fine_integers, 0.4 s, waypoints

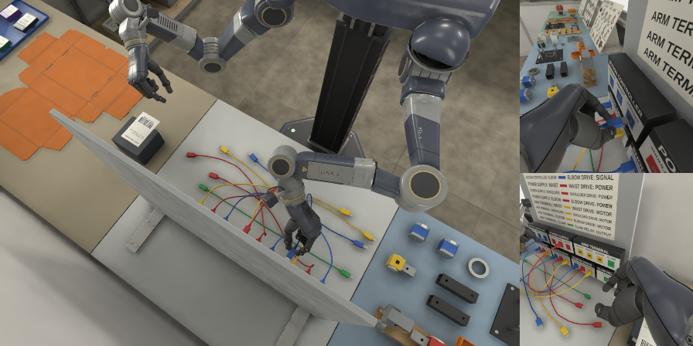R 415 -367 272, -1 62 -79, 96 23 17, 11, tips 15 28 124, 15 66 126, 7 44 74, -10 40 66, -21 39 60. L 578 152 179, 58 2 -81, 1 -100 -2, 2, tips 15 -35 124, 15 -61 125, 7 -45 63, -10 -42 56, -22 -42 51. Base. Camera 739 180 1056, -31 -23 -92, -54 84 -3
41481,-36746,27230,-15715,-21203,-7220,1147,1494,2837,12434,1477,6589,12573,657,4379,7407,-972,3989,6585,-2138,3872,5979,57783,15210,17879,-29720,-37,-9580,241,1470,-3528,12432,1549,-6059,12522,685,-4478,6255,-989,-4226,5627,-2181,-4204,5062,0,0,0

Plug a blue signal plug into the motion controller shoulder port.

41432,-36741,27252,-15783,-21176,-7285,1190,1509,2834,12432,1502,6540,12524,617,4306,7367,-979,4008,6542,-2118,3867,5983,58131,15369,18031,-29843,-217,-9287,0,1705,-5230,11865,1846,-4499,11961,681,-4486,6258,-1000,-4247,5622,-2116,-4123,5095,-41,27,1
